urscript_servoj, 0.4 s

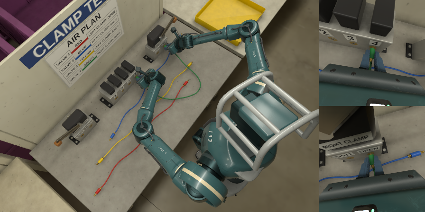R joints 96 53 -124 87 58 -31 -122, 617 -346 58, 64 1 -77, 1 -100 0, 14. L joints 77 -5 -97 60 -140 67 80, 615 -79 58, 66 1 -75, 0 -100 -1, 14. Torso joints 396. Base. Camera 145 322 1213, 22 -27 -94, -79 -62 -1
servoj([1.6717, 0.9251, -2.1622, 1.5098, 1.0087, -0.5472, -2.1285]) # right
rq_move(222) # right
servoj([1.3393, -0.0894, -1.7005, 1.0519, -2.4433, 1.1630, 1.4001]) # left
rq_move(222) # left
set_torso([0.396])
set_base([0.000, 0.000, 0.0000])

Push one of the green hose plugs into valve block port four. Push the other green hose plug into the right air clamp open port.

servoj([1.6558, 0.8727, -2.1593, 1.4195, 1.0707, -0.5169, -2.1781]) # right
rq_move(255) # right
servoj([1.3345, -0.1192, -1.6958, 0.9511, -2.4392, 1.1050, 1.3489]) # left
rq_move(255) # left
set_base([0.000, 0.000, -0.0001])
